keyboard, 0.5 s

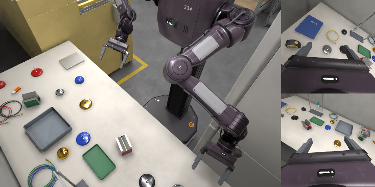R -153 740 767, -36 50 -79, -93 -24 28, 110. L 276 816 208, -50 60 -63, -86 -26 43, 110. Base. Camera 1028, 1 80 60, 100 -1 0

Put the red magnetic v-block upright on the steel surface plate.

R> d4 f2 s17 i1 q1 l1 L> a5 f1 s6 i3 q1 l1
